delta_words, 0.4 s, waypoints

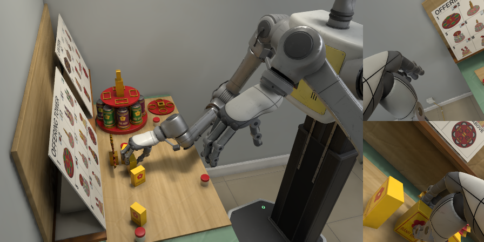R -167 885 941, -42 91 -4, -85 -41 -35, 25, tips 15 29 134, 25 69 135, 7 70 135, -11 45 62. L 124 433 514, 0 100 0, 90 0 43, 104, tips 9 10 133, 25 -112 135, 7 -113 135, -11 -113 131. Base. Camera 948, 2 59 81, 100 -4 0

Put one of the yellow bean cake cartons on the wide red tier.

R right 3 up 7 away 2 close 15t500519495i499490497m500492497r499502498 L right 0 B500500500
